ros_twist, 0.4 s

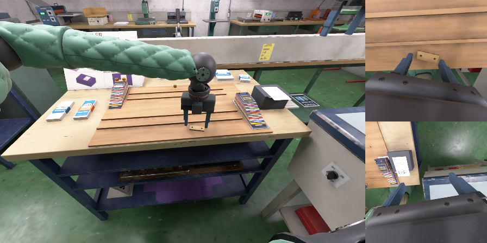R 599 -718 309, 0 0 -100, 0 -100 0, 110. L 530 -174 38, 0 1 -100, -40 -92 0, 66. Camera 142 -26 400, 74 -18 -65, -24 -97 0

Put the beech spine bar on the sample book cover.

right_twist: {linear: {x: 0.000, y: 0.000, z: 0.000}, angular: {x: 0.00, y: 0.00, z: 0.00}}
right_gripper: {position: 0.110}
left_twist: {linear: {x: -0.002, y: -0.010, z: -0.026}, angular: {x: 0.00, y: 0.00, z: 0.00}}
left_gripper: {position: 0.066}
